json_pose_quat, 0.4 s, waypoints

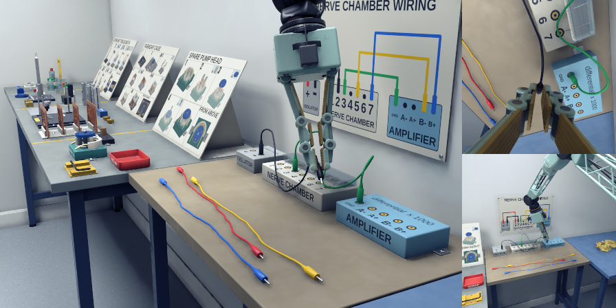R 908 117 127, -6 -37 -93, 89 -44 11, 10. Camera 365 -687 405, 40 88 -27, 91 -41 -1
{"arm": {"position": [0.908, 0.117, 0.127], "rotation": [0.143, 0.838, 0.511, -0.126], "gripper": 0.010}}

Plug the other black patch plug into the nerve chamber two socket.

{"arm": {"position": [0.919, 0.159, 0.162], "rotation": [0.038, 0.913, 0.404, 0.035], "gripper": 0.000}}
